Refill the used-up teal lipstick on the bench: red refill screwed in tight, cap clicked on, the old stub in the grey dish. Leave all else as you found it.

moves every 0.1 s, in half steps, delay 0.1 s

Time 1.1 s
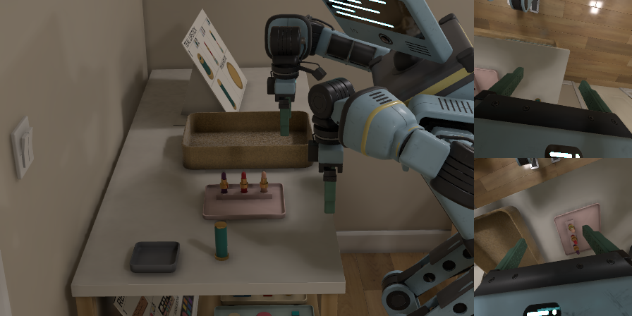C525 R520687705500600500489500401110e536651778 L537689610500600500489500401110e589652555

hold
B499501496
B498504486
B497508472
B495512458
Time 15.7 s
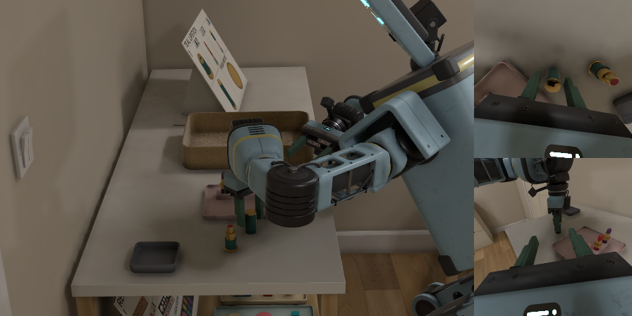C525 R527701684440516422420484558060e603716786 L496721650500600500423500436042e515669575

L471430452500476500500
L459454433498474500500
L454480424498474500500
L461506435498478500500e525534477
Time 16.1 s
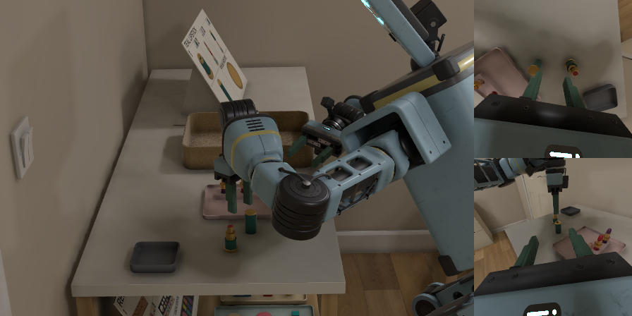C525 R527701684440516422420484558060e603716786 L490709638500600500436500424042e519673571

L475522455498484500500
L487520476498490502500
hold
L500502500500500500500
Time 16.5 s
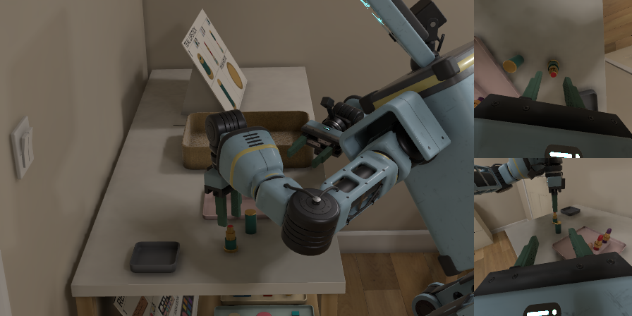C525 R527701684440516422420484558060e603716786 L485712630500600500444500417042e524679568

hold
hold
L500500500
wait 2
L500520500500500500494
L500540500
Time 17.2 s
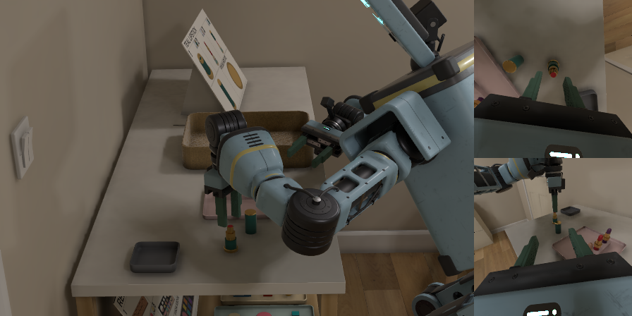C525 R527701684440516422420484558060e603716786 L485712630500600500444500417042e524680567

L500542498
L500532498
L500518500
hold
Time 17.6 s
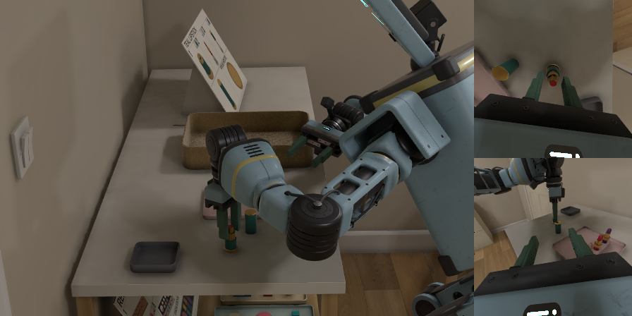C525 R527701684440516422420484558060e603716786 L485720630500600500444500417036e525682567

hold
L500500500500500500464
hold
hold
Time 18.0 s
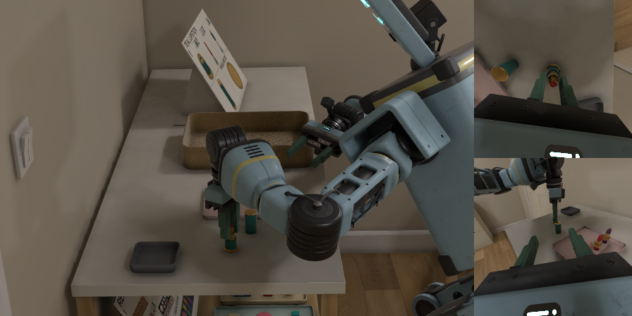C525 R527701684440516422420484558060e603716786 L485721630500600500444500417021e525682567

hold
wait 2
R495502487486510500500 L500474500
R489502475474520499500 L500444502500502500500
R487502470470524499500 L507422511500514500500
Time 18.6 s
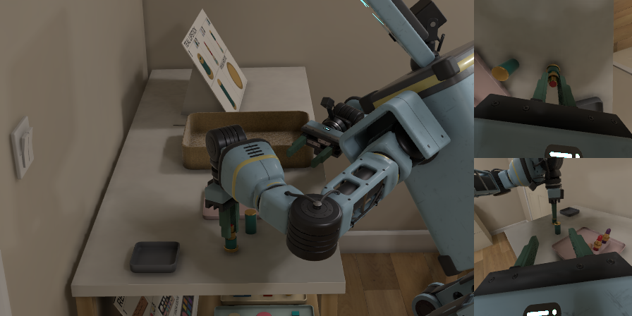C525 R527701683438513423422486561060e604720783 L485719630500600500444500417020e525682567

R489502475472522499500 L518410522500528500500
R493502487482514500500 L533418544500536500500
L549436564500538500500
L560456575500536500500
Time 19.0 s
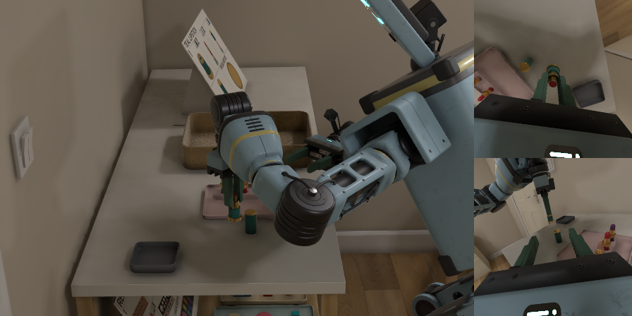C525 R525702677428500431431500572060e610739765 L489701635500600500430500429020e520674570

L565472580500536498500
L567484584500538498500
L567492584502538498500e470436553
L565498582502536498500e469444563
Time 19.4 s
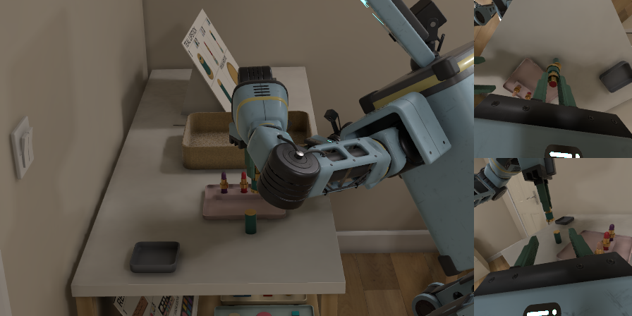C525 R525702677427500431431500573060e611739764 L502694652499600499413499451020e513659579

L562504575502532498500e474442566
L550514560502526498500e482456554
L534520542502522498500e485478541
L518516522
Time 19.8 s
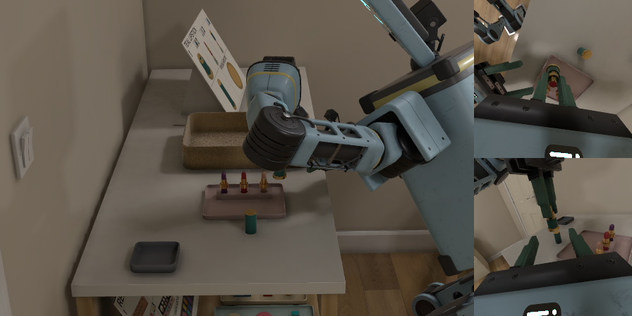C525 R525702678427500431431500573060e611739764 L515694668500600499404500473020e508647592

hold
L500500500500500500500
hold
hold
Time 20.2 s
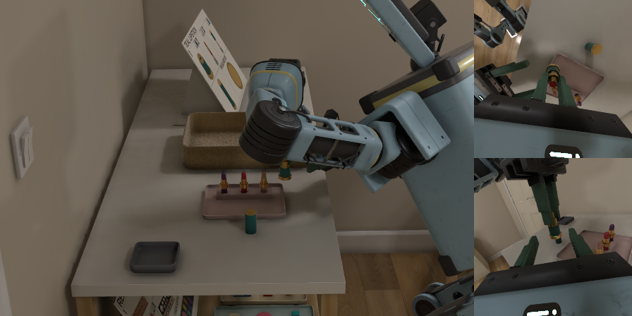C525 R525702677427500431431500573060e611739764 L517696671500600500402500478020e506646595

hold
hold
R483504488500500500486
R468506476
R462504465
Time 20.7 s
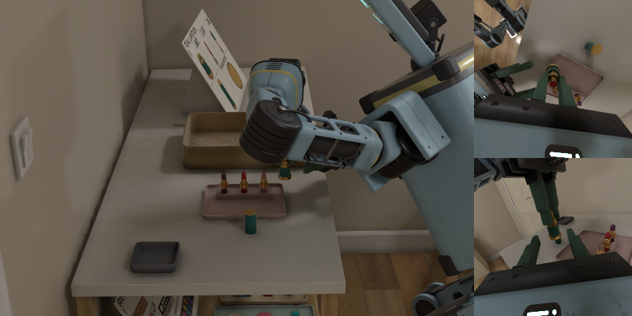C525 R522702676427500431431500573047e610739763 L517696671500600500402500478020e506646595

R462504465e469490468
R469502470e473490475 L500500500
R478500479e480492480
R487500488e489496487
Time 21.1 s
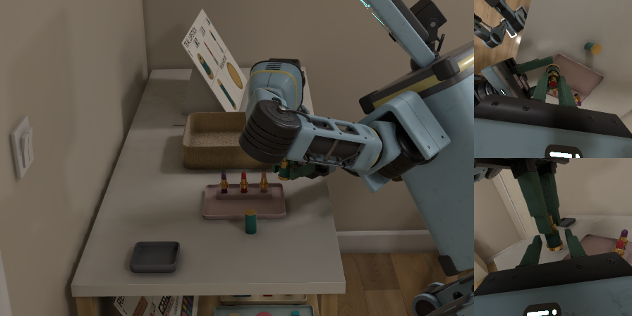C525 R515703669427500431431500573046e603737757 L517697671500600500402500478020e506646595

Re496498496
hold
R502500500500500500460
R500500500500500500460
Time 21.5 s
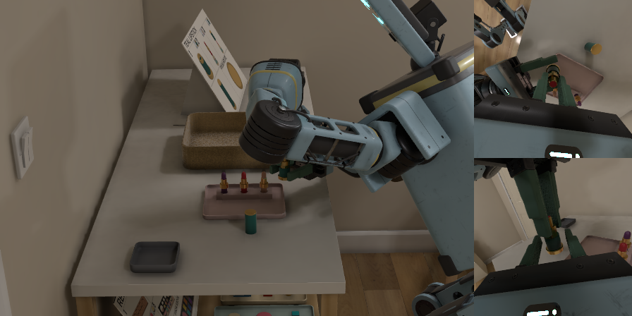C525 R514703668427500431431500573046e602736755 L517697671500600500402500478020e506646595

R500500500500500500460
R500500500500500500470
hold
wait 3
L500498500500456500500
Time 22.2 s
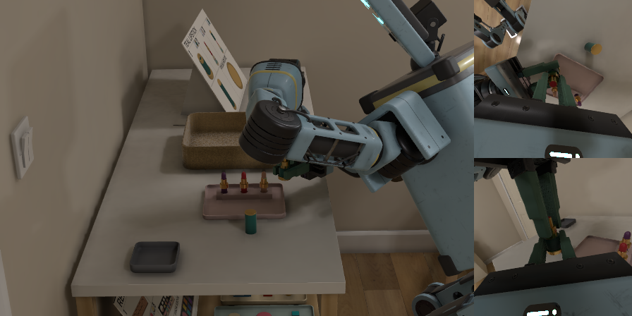C525 R514703668427500431431500573025e602737755 L517697671500600500402500478020e506646595

L500498500500414502500
L500498502500398502500
L500498502500396500500e504492498
L500498500500396500500
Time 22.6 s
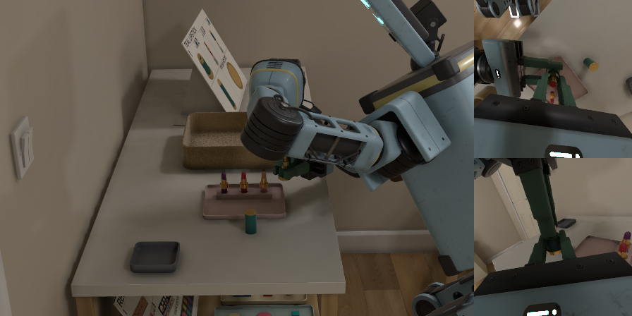C525 R514703668427499431431500573025e602737756 L517697671500600500425500433020e507643595

L500498500500396500500
L500498500500396500500
L500498502500396502500e504490500
L500498502500396502500
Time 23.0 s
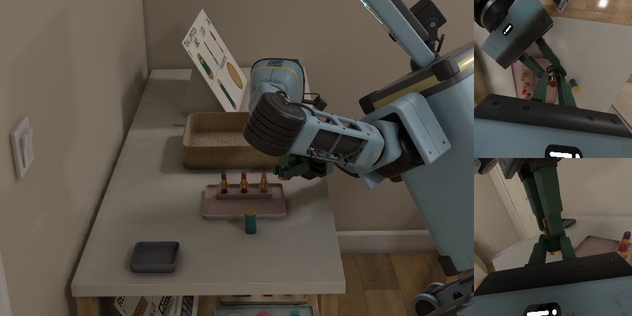C525 R514703668427499431431500573025e602737755 L517696670500600500495500400020e509641594

L500500502500396500500
L500498500500398500500
R500500498 L500498502500398502500
L500498502500396502500
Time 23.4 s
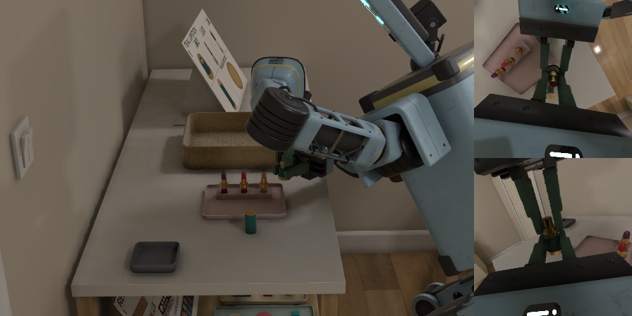C525 R514703668427499431431500573025e602737755 L517697670500600500567500426020e510638594

L500498502500396500500e508486501
L500498502500396500500
L500498502500396502500
L500498502500396502500
